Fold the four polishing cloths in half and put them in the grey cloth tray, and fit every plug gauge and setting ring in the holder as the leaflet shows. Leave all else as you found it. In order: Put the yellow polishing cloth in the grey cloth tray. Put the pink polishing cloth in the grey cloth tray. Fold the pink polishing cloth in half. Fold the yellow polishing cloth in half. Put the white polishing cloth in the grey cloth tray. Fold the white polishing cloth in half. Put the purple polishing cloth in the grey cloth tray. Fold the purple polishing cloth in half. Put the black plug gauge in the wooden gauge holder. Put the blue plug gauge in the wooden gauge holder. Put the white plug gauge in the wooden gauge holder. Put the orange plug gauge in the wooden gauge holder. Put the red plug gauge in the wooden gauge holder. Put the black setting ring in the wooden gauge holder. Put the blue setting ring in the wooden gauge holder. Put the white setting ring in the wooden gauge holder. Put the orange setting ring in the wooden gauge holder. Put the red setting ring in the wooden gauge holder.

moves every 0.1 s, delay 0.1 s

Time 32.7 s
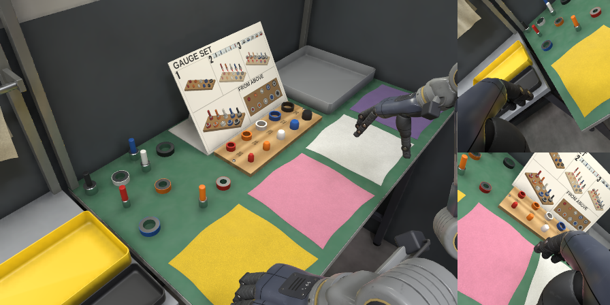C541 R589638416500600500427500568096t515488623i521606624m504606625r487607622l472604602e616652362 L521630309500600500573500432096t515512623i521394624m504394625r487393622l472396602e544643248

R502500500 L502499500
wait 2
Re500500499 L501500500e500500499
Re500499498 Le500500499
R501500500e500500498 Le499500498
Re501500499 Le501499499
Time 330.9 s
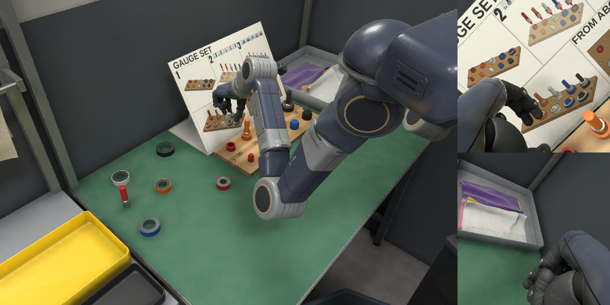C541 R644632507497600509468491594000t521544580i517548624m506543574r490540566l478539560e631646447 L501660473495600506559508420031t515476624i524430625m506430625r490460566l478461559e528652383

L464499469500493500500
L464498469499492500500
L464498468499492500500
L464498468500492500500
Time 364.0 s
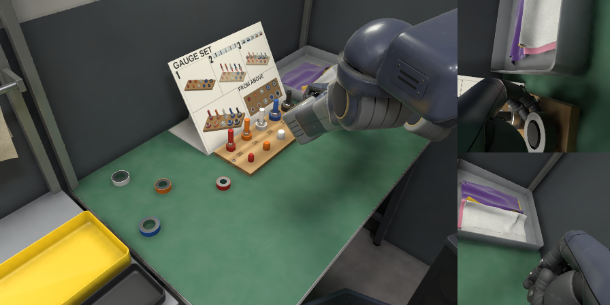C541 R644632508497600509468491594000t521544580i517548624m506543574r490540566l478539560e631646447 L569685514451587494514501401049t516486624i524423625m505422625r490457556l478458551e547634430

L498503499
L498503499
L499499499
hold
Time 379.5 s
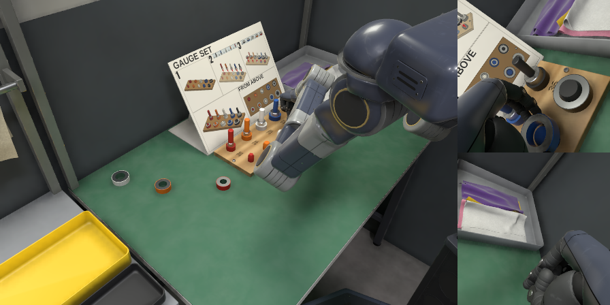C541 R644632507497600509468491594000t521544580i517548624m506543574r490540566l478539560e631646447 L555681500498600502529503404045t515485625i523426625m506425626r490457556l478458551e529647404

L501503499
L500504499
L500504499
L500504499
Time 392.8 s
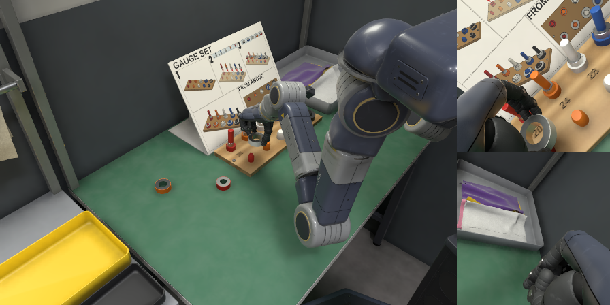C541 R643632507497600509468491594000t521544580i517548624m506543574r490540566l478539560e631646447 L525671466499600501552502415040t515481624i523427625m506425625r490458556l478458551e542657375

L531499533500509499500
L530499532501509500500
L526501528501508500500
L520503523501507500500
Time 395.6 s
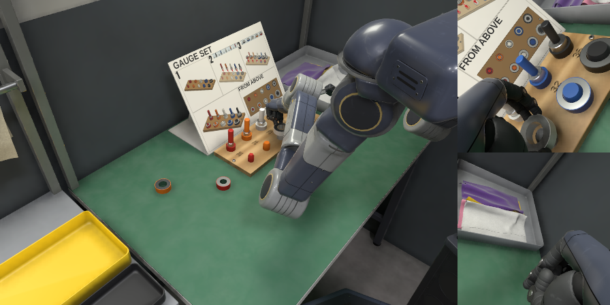C541 R644632507497600509468491594000t521544580i517548624m506543574r490540566l478539560e631646447 L543681486499600502535502406040t515481624i524427625m506425625r490457555l478458551e532653388

L500504498
L500504499
L500504499
L500504499
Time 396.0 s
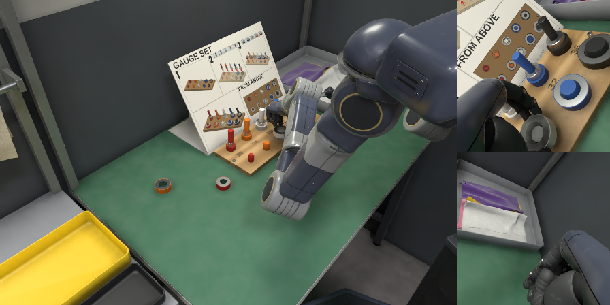C541 R644632507497600509468491594000t521544580i517548624m506543574r490540566l478539560e631646447 L543683486499600502535502406040t515481624i524427625m506425625r490457555l478458551e532653387

L500504499
L500504499
L500503499
L500503499
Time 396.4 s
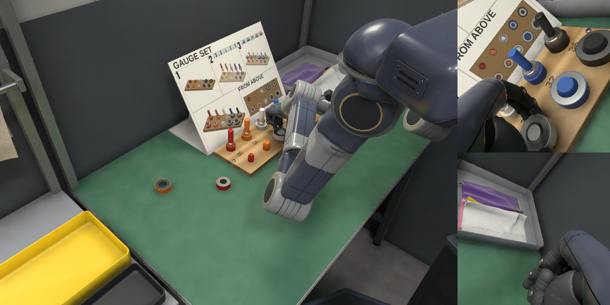C541 R644632507497600509468491594000t521544580i517548624m506543574r490540566l478539560e631646447 L543685486499600502535502406040t515481624i524427625m506425625r490457555l478458551e533654386

L500504499
L500504499
L500502499
L500503499
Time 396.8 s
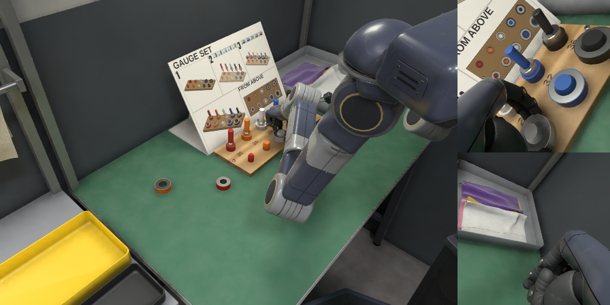C541 R644631507497600509468491594000t521544580i517548624m506543574r490540566l478539560e631646447 L543686486499600502535502406040t516481624i524427625m507425625r490457555l478458551e534654386

L500503499500500500500
L500499499
hold
hold
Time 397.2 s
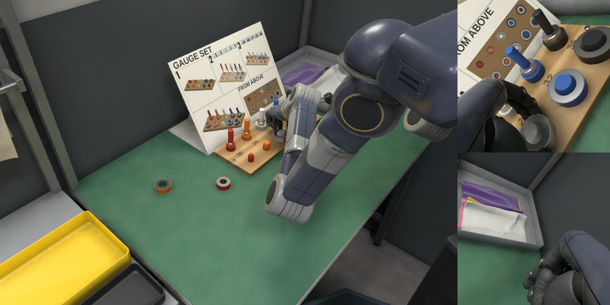C541 R644632507497600509468491594000t521544580i517548624m506543574r490540566l478539560e631646447 L543686486499600502535502406040t516481624i524427625m507425625r490457555l478458551e534654386

hold
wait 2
L500500499t502479495i499509498m499511497
Lt501492499i500503500m500504500
Lt500501500i500499500m500499500
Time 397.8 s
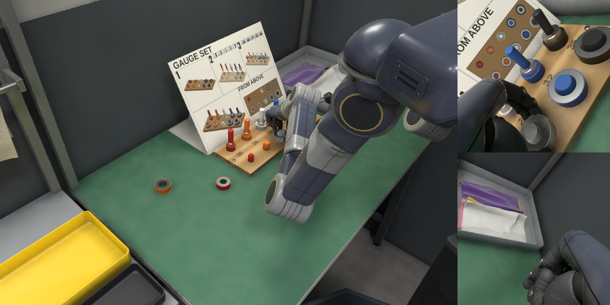C541 R644632507497600509468491594000t521544580i517548624m506543574r490540566l478539560e631646447 L543686486499600502535502406041t516481624i524427625m506424625r490457555l478458551e534654386

Lt500502500i500498500m500498500
Lt500503500i500497500m500497500
Lt500504500i500496500m500496500
Lt499510500i500490500m500491500r500501502l500500502
Lt499508500i500492500m500494500r500502506l501502505
Lm500496500r500501505l500502503
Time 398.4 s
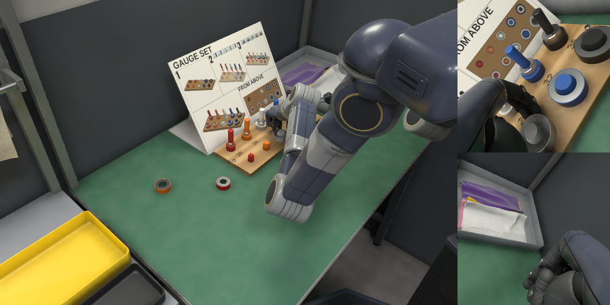C541 R644632507497600509468491594000t521544580i517548624m506543574r490540566l478539560e631646447 L543687486499600502535502406052t516487624i524421625m506419625r490458556l478458551e534654386

Lt500501500r500501507l501502505
Ll500500503
Lr500501504
Lr500500502l500500502
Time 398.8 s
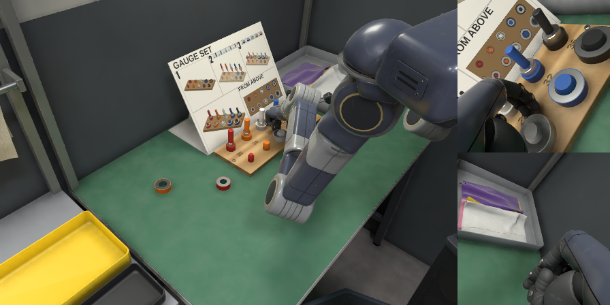C541 R644632507497600509468491594000t521544580i517548624m506543574r490540566l478539560e631646447 L543686486499600502535502406062t515492624i524415625m506415625r490459564l479460557e534654386

hold
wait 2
L500498499
L500492499
L500484499
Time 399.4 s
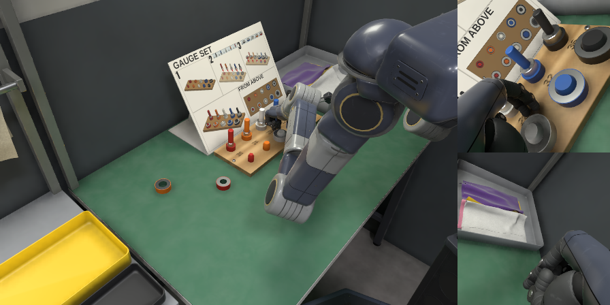C541 R644632507497600509468491594000t521544580i517548624m506543574r490540566l478539560e631646447 L543686486499600502535502406062t515492624i524415625m506415625r490460566l478460559e534654386

L500475498
L498468496500499500500
L489469486500497500500
L479474475500495500500
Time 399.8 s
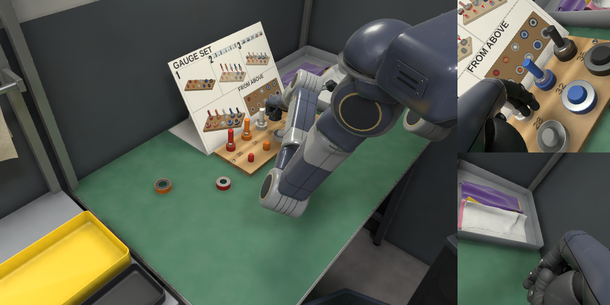C541 R644632508497600509468491594000t521544580i517548624m506543574r490540566l478539560e631646447 L541673484499600502537502407062t515492624i524415625m506415625r490460566l478460559e531653388

L472484467500493500500e509506477
L469493464500492500500
L468497462499491500500
L468497462499491500500
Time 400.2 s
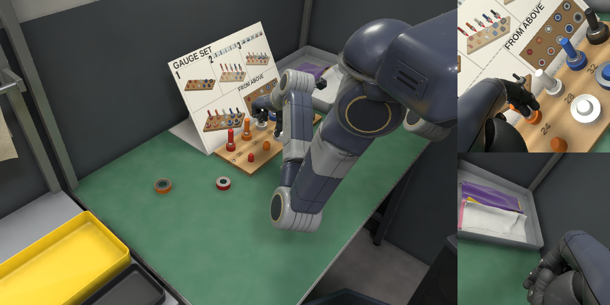C541 R643631507497600509468491594000t521544580i517548624m506543574r490540566l478539560e631646447 L528668469499600502548502412062t515492624i524415625m506415625r490460566l478460559e540657376

L468496463499491500500
L467496464500492500500
L465497466500492501500
L463498468499491501500
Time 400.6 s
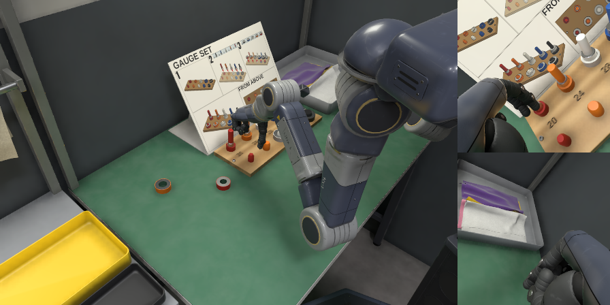C541 R644632507497600509468491594000t521544580i517548624m506543574r490540566l478539560e631646447 L515667455499600502557502418062t515492624i524415625m506415625r490460566l478460559e552658372

L459499473499491500500
L456500478500492500500
L454501483500492500500
L454502485500492500500e470497495
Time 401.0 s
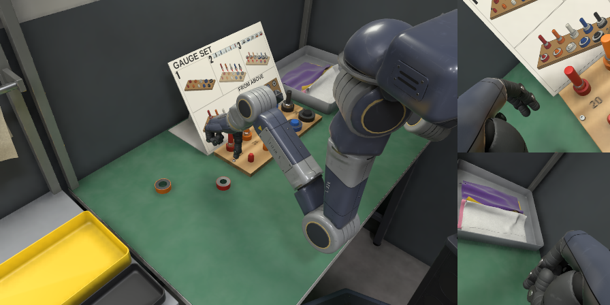C541 R644632507497600509468491594000t521544580i517548624m506543574r490540566l478539560e631646447 L494667444499600501569502427062t515492624i524415625m506415625r490460566l478460559e551658371

L454502486500492500500
L454501486500492501500
L454501487500492501500
L454502486500492500500
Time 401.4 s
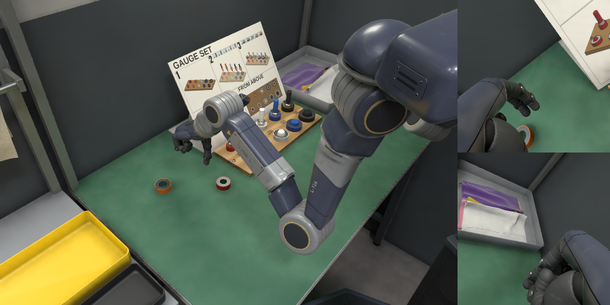C541 R643631507497600509468491594000t521544580i517548624m506543574r490540566l478539560e631646447 L473668438499600501577502436062t515492624i524415625m506415625r490460566l478460559e538656369

L454504486500492500500
L457507487500493501500
L472517491500495501500e491496497
L488525496
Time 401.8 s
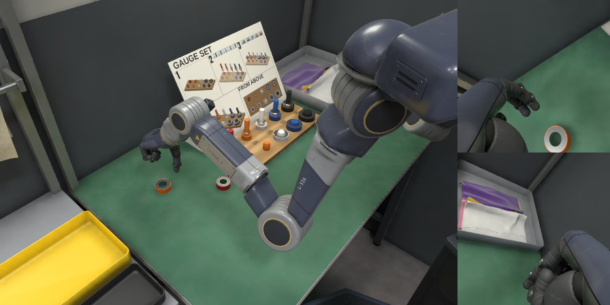C541 R643631507497600509468491594000t521544580i517548624m506543574r490540566l478539560e631646447 L455673433499600501583501444062t515492624i524415625m506415625r490460566l478460559e529653368

L497525498
L501521499
L502516500
L502513500
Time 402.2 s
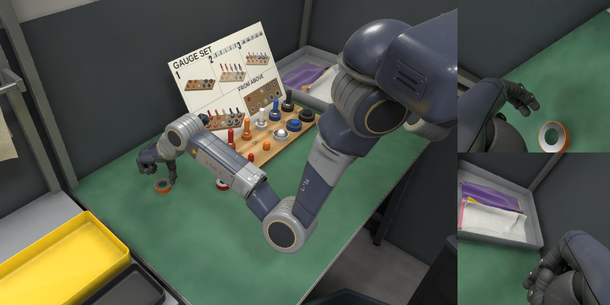C541 R643632507497600509468491594000t521544580i517548624m506543574r490540566l478539560e631646447 L455682433499600501583501444062t515492624i524415625m506415625r490460566l478460559e533654369

L501511499
L501510499
L501509499
L501507499
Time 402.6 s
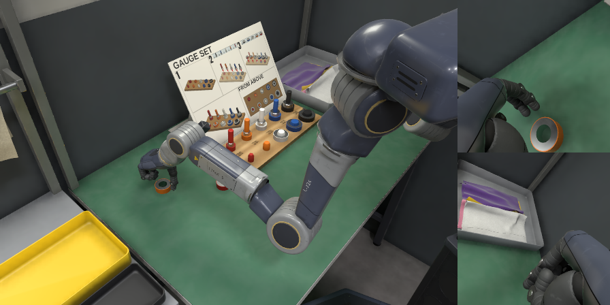C541 R643631507497600509468491594000t521544580i517548624m506543574r490540566l478539560e631646447 L455687433498600501583502444062t515492624i524415625m506415625r490460566l478460559e535655369

L501505499
L501504500
hold
hold
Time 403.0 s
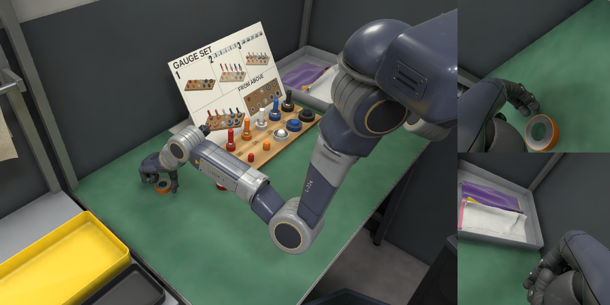C541 R643632507497600509468491594000t521544580i517548624m506543574r490540566l478539560e631646447 L455689433498600501583502444062t515492624i524415625m506415625r490460566l478460559e536655369

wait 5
L501501500t500495500i500505500m500505500
L501503501
Lt500495500i500505500m500505500
Lt500496500i500505500m500505500
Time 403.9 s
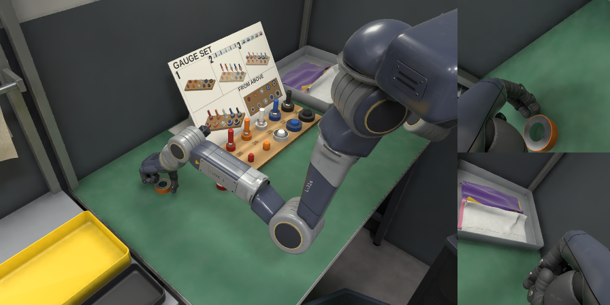C541 R643632507497600509468491594000t521544580i517548624m506543574r490540566l478539560e631646447 L455690433498600501583502444054t515488624i524420625m506419625r490460566l478460559e536655369

Lt500496500i500505500m500505500
Lt500496500i500505500m500505500
Lt500496500i500505500m500505500
Lt500496500i500505500m500505500
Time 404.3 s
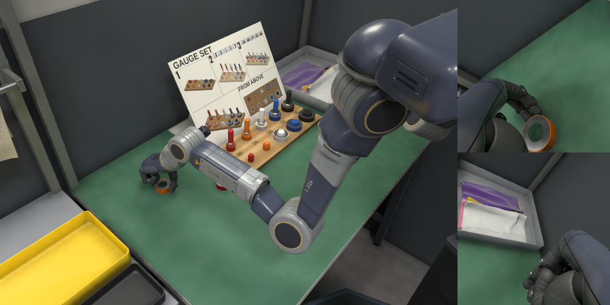C541 R643632507497600509468491594000t521544580i517548624m506543574r490540566l478539560e631646447 L455690433498600501583502444044t515484624i524425625m506425625r490460566l478460559e536655369

Lt500496500i500502500m500501500
Li499502499m500502499
Lt501487498i499506499m500506498r500500498l501500499
Lt502478495i498511498m500511497r500500497l501500497
Lt502475493i499513497m500513496
Lt502474493i498514497m500514496r500500497
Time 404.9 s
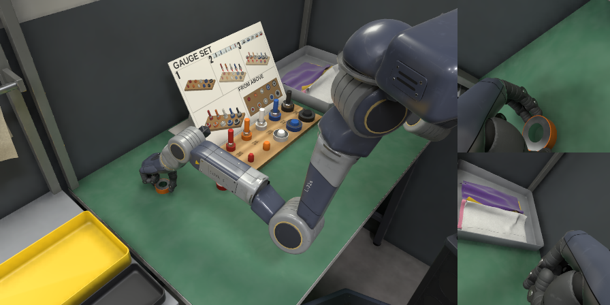C541 R643632507497600509468491594000t521544580i517548624m506543574r490540566l478539560e631646447 L455690433498600501583502444038t515480624i524428625m506427625r490460564l479460557e536655369

L501499499r500500497l500500498
Li498514497l500500498
Lr500500497l500499498
hold
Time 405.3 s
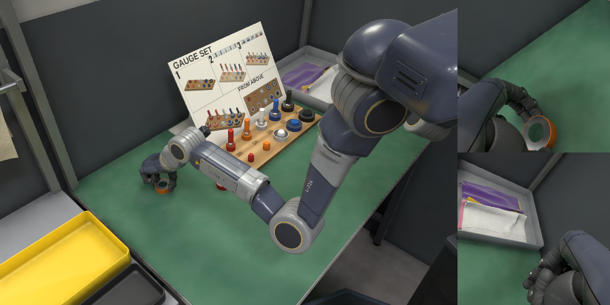C541 R643632507497600509468491594000t521544580i517548624m506543574r490540566l478539560e631646447 L455690433498600501583502444037t516480624i524428625m506428625r490460560l479460555e536655369

Lr500499497l500499498
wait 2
L501497499r499499498l500499498
L501493499
L501487500
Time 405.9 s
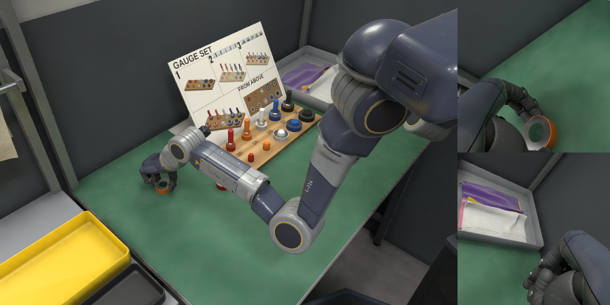C541 R643632507497600509468491594000t521544580i517548624m506543574r490540566l478539560e631646447 L455689433498600501583502444037t516480624i524429625m506428625r490458556l478458551e536655369

L501482500
L501475500
L504471500e490496497
L516472503500502500500
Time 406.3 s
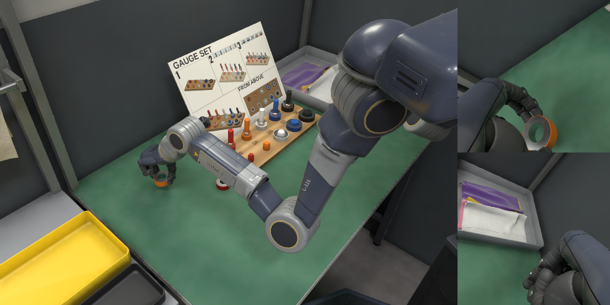C541 R643631507497600509468491594000t521544580i517548624m506543574r490540566l478539560e631646447 L455680433498600501583502444037t516480624i524429625m506428625r490458556l478458551e533654369

L527477505500504500500
L536486507500506500500
L541494508500507500500
L542497508500507500500
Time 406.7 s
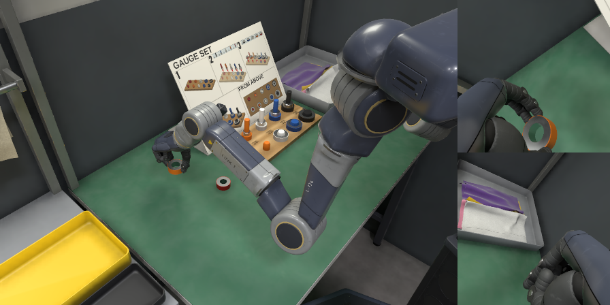C541 R643632507497600509468491594000t521544580i517548624m506543574r490540566l478539560e631646447 L469673436498600501578502438037t516480624i524429625m506428625r490458556l478458551e540656369

L541497508500506499500
L541497509500507499500
L542498509500507500500
L541498509500507500500
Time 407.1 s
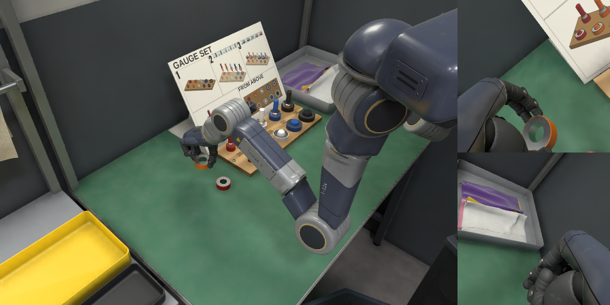C541 R643632507497600509468491594000t521544580i517548624m506543574r490540566l478539560e631646447 L487673440498600501572502430037t516480624i524429625m506428625r490458556l478458551e553658371

L541498510500507500500
L540498513500507500500
L538498517500508499500
L535499521500509499500
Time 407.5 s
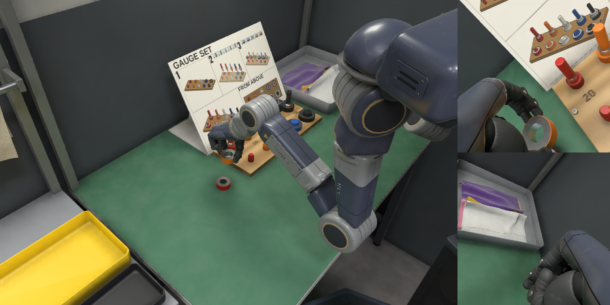C541 R644632507497600509468491594000t521544580i517548624m506543574r490540566l478539560e631646447 L505672447499600501563502423037t516480624i524429625m506428625r490458556l478458551e563658372

L532500524500509500500
L530500527500509500500
L528499529500509500500e466500500
L528500530500509499500e458499503
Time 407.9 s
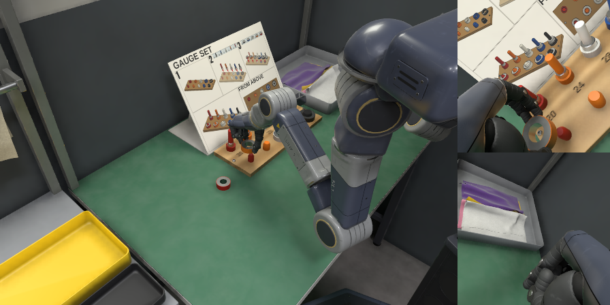C541 R644632507497600509468491594000t521544580i517548624m506543574r490540566l478539560e631646447 L518672459498600501552502415037t516480624i524429625m506428625r490458556l478458551e555658371

L526500529500508499500e457496507
L524500526501508500500e464495511
L520502521501507500500
L513508513
